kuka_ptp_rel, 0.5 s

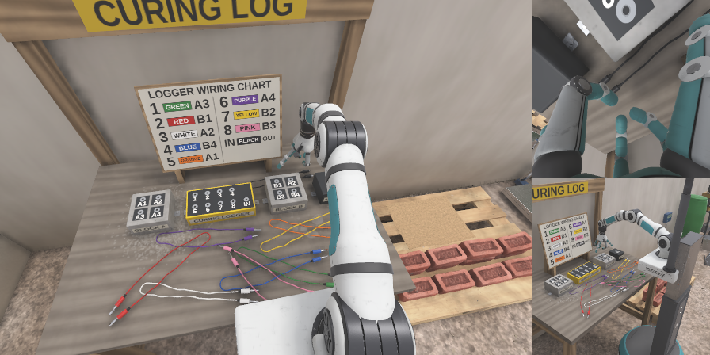R joints 10 68 53 0 59 -8, 758 -127 90, 0 0 -100, 100 -5 0, 26, tips 0 -21 133, 113 -37 129, 12 17 132, -12 17 132, -113 -37 129. Torso joints 804. Base. Camera 19 172 897, 63 -12 -76, -18 -98 0

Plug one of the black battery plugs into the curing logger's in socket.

PTP_REL {A1 -0.09, A2 9.76, A3 -7.55, A4 -0.06, A5 -2.10, A6 -2.79}
GRIP(24.4)
SET_thumb({thumb_x 0.0, thumb_y -0.1, thumb_z 0.8})
SET_index({index_x -0.9, index_y 0.3, index_z -1.0})
SET_middle({middle_x -0.3, middle_y 0.4, middle_z 1.3})
SET_ring({ring_x 0.6, ring_y -0.8, ring_z 0.9})
SET_little({little_x 0.9, little_y 0.3, little_z -1.0})
